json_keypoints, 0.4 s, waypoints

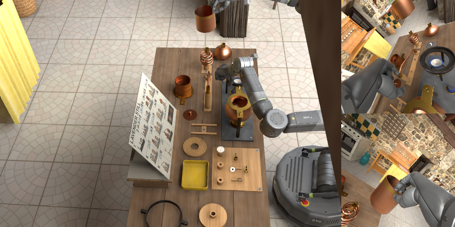R 737 -355 348, 47 10 -88, 86 17 48, 0, tips 14 39 123, 23 54 125, 6 53 126, -10 43 56, -22 42 51. L 604 45 228, 3 -2 -100, -83 56 -4, 24, tips 15 -19 125, 15 -74 126, 6 -43 74, -10 -40 66, -22 -39 59. Base. Camera 411 1479 1636, 21 -63 -75, -96 -26 -5
{"right": {"points": [681.3, -367.2, 453.5, 728.8, -356.5, 343.4, 746.1, -353.1, 353.0], "thumb": [14.5, 38.6, 123.4], "index": [23.4, 53.7, 125.2], "middle": [5.5, 53.0, 125.8], "ring": [-9.9, 42.9, 55.6], "little": [-22.0, 42.2, 50.8]}, "left": {"points": [600.2, 47.8, 348.4, 585.5, 57.7, 227.7, 622.1, 32.7, 229.3], "thumb": [15.4, -19.4, 124.6], "index": [15.0, -74.3, 125.6], "middle": [5.9, -43.3, 74.4], "ring": [-9.7, -40.0, 65.8], "little": [-21.6, -39.4, 59.1]}, "base": [0.0, 0.0, 0.000]}

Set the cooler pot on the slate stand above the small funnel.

{"right": {"points": [619.4, -351.7, 513.0, 667.1, -332.8, 404.1, 683.3, -326.6, 414.1], "thumb": [16.5, 60.4, 114.4], "index": [20.7, 41.5, 120.0], "middle": [5.5, 39.3, 117.9], "ring": [-9.9, 43.1, 55.2], "little": [-21.7, 42.2, 50.9]}, "left": {"points": [599.7, 48.9, 348.0, 585.2, 58.6, 227.2, 621.9, 33.8, 228.9], "thumb": [15.5, -19.3, 124.6], "index": [14.8, -73.6, 125.6], "middle": [5.8, -43.2, 74.4], "ring": [-9.7, -39.9, 65.8], "little": [-21.4, -39.4, 59.2]}, "base": [0.1, 0.0, 0.000]}
